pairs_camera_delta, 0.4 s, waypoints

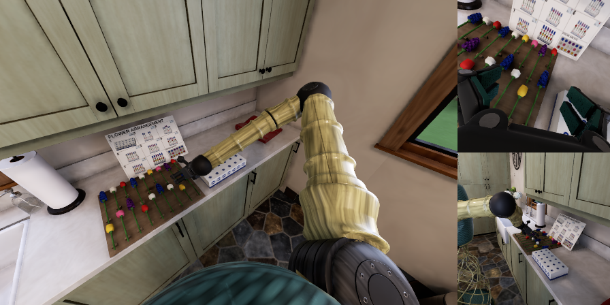R -238 105 806, -56 23 79, 63 -49 59, 112. Base. Camera 761, 0 -77 -64

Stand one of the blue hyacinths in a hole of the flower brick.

position x=+42 y=+35 z=+15 rotation rx=-4.8 ry=+11.3 rz=+3.6 | base forward=+0 left=+0 turn_left=+0.0
